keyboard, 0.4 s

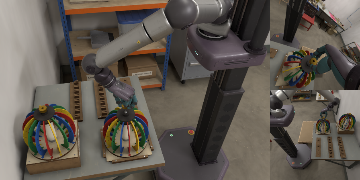R -30 755 739, 0 100 0, 99 0 -13, 22, tips 15 27 124, 24 64 126, 6 63 125, -10 43 56, -22 42 51. Base. Camera 991, 1 67 74, 100 -1 0

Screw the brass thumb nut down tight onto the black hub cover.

> f6 s3 x15
